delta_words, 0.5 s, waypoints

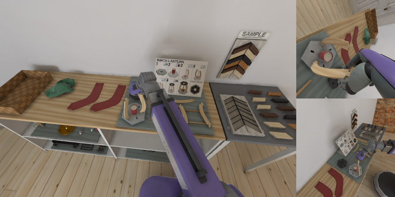R -51 601 564, 29 83 47, -96 28 10, 7, tips 16 29 122, 16 69 123, 7 33 70, -8 29 64, -17 31 57. Base. Head 7 49. Camera 852, 0 75 66, 100 0 0

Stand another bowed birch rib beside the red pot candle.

R right 4 down 6 away 3 tipaway 0 close 7t501510497i501491499m500500500r500500499l501500501
